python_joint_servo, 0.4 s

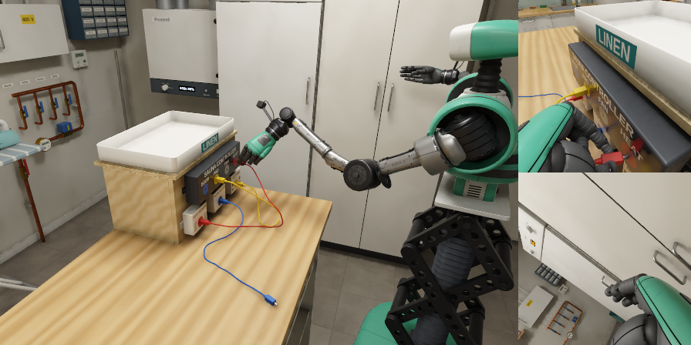R joints -38 29 83 132 -85 46 -110, 309 -506 1283, 85 53 -2, 53 -85 -2, 96, tips 15 -12 123, 21 106 124, 4 106 125, -13 107 122, -28 104 102. L joints 53 2 -19 66 -29 -93 110, 684 245 1037, 57 2 -82, 3 -100 0, 1, tips 13 -35 123, 17 -56 125, 7 -45 63, -10 -43 56, -22 -42 51. Torso joints 328. Base. Camera 35 1210 1540, 47 -78 -43, -85 -52 1
right.servo_j([-0.657, 0.513, 1.447, 2.304, -1.491, 0.810, -1.927])
right.gripper.move(0.096)
right.move_thumb(0.015, -0.012, 0.123)
right.move_index(0.021, 0.106, 0.124)
right.move_middle(0.004, 0.106, 0.125)
right.move_ring(-0.013, 0.107, 0.122)
right.move_little(-0.028, 0.104, 0.102)
left.servo_j([0.924, 0.038, -0.332, 1.149, -0.506, -1.624, 1.926])
left.gripper.move(0.001)
left.move_thumb(0.013, -0.035, 0.123)
left.move_index(0.017, -0.056, 0.125)
left.move_middle(0.007, -0.045, 0.063)
left.move_ring(-0.010, -0.043, 0.056)
left.move_little(-0.022, -0.042, 0.051)
torso.move(0.328)
base.move(0.000, 0.000, 0.000)

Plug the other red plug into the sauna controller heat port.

right.servo_j([-0.657, 0.512, 1.449, 2.305, -1.489, 0.811, -1.928])
left.servo_j([0.886, 0.044, -0.334, 1.218, -0.510, -1.651, 1.915])
left.move_thumb(0.020, -0.060, 0.113)
left.move_index(0.021, -0.030, 0.113)
left.move_little(-0.022, -0.041, 0.051)
base.move(0.000, 0.000, -0.001)
